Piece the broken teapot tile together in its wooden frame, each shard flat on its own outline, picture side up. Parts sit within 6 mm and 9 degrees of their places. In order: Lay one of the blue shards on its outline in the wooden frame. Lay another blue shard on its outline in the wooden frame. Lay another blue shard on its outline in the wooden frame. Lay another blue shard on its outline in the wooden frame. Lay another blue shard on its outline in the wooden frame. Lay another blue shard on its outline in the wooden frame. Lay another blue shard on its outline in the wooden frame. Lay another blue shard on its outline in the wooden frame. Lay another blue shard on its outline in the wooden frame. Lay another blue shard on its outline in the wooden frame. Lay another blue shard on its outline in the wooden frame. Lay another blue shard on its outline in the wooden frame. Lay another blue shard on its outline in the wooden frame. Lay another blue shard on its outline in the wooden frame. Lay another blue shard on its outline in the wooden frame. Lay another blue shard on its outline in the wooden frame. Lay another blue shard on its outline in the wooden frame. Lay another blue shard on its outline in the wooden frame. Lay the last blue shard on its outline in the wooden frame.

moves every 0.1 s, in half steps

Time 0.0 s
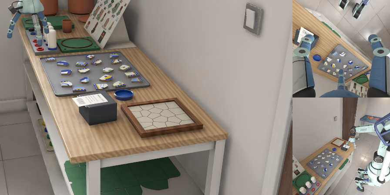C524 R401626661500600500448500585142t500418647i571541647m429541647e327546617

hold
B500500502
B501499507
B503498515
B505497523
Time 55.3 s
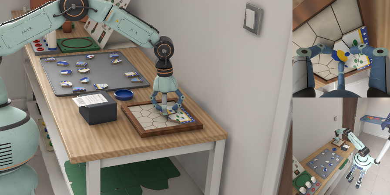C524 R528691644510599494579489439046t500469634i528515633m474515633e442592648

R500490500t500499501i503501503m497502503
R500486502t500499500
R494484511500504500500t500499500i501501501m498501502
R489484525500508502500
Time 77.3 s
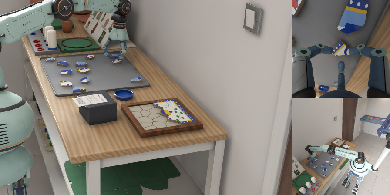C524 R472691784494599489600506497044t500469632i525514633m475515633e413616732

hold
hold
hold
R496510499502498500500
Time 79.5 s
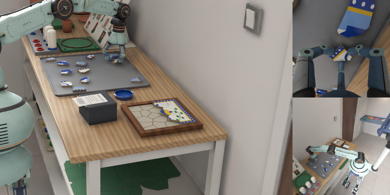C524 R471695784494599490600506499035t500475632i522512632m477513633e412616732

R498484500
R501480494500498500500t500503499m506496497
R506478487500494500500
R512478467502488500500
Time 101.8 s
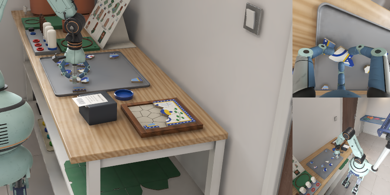C524 R435686703495600508493491599041t500473633i524513632m474515633e381555695

R599492457491570505500
R601498455492574503500
R599500455492576501500
R595500454492574499500i494500498
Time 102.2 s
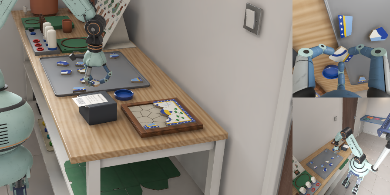C524 R456686693496600505547498588041t500473633i524514632m474515633e395560691

R595500450492576499500
R594500448492576499500
R592500448492576499500
R590500443494576497500
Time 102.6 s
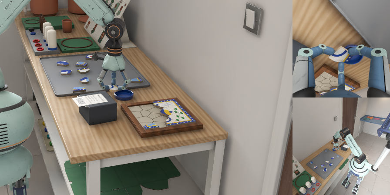C524 R477686681498600501588502548041t500473633i523514632m473515633e408568686

R587500439494576497500
R583500436492576497500
R579500434493576495500
R578500428495576493500
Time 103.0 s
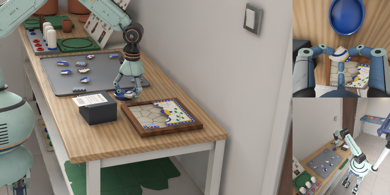C524 R495686667499600497600501492041t500473633i523514632m473515633e420577678

R573500423495576493500
R569500420495576493500
R564500416495576493500
R558502411495574491500
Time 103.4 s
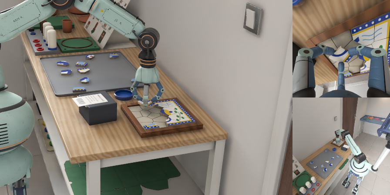C524 R509686651500600494583497444041t500473633i523514632m473515633e429588668

R553502406495572491500
R547502405495570491500
R538506414495562491500
R530510427497552492500
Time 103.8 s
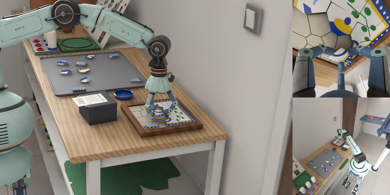C524 R520687629502599490539490409041t500473633i523514632m473515633e436601656

R519510446499536494500
R511508463499522496500
R507504481498512498500
hold
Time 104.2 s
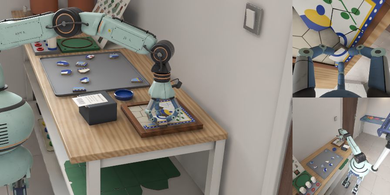C524 R522689622503599489524489404041t500473633i523514632m473515633e438608650

hold
hold
hold
R500504502498494502500
R501510504496490503500t500503499i496500499m508496497
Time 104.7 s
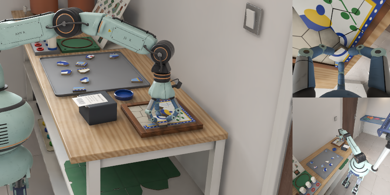C524 R522689622502599488526488404041t500473633i523514632m473515633e438609650

R501512504
R502510502498498502500
R500508500
R500506500t500501499i497500499m506497497
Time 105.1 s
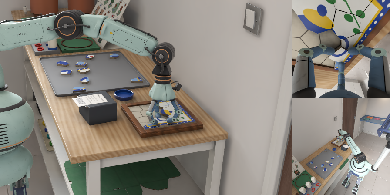C524 R522691622501599486529487405041t500473633i524514633m474516633e439611651

hold
hold
Ri498500499m504498498
R500498500t500501500i499500500m501499500
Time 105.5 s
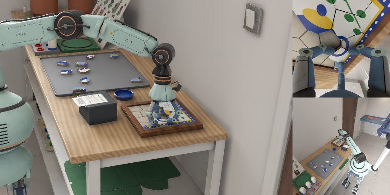C524 R522692622501599486529487405041t500473633i524514633m474516633e439611651

R500496500t500499500i501501500m499501500
R500494500t500497500i503502500m497502501
R500488500t500496500m496502502
R500484502t500496500i503501500m499500500
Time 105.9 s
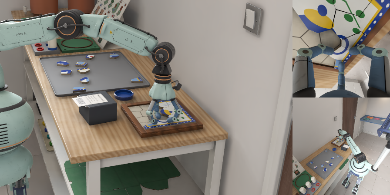C524 R522690622501599486529487405046t500471633i526516633m472517634e438610651

R496486512500498500500
R494488527502494500500
R489488553504492501500
R482486576506488501500
